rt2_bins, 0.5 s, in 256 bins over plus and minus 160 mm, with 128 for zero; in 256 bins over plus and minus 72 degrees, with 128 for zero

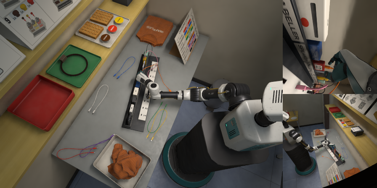R 475 -585 117, -16 -85 -50, 95 -27 17, 14, tips 16 27 124, 15 67 125, 6 43 70, -10 41 64, -22 40 58. Base. Camera 562 215 1352, -5 -45 -89, -100 7 2

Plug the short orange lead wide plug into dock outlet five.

0 128 129 132 129 129 127 219 128 128 128 128 128 128 128 128 130 128 127 129 128 127 129 128 128 128
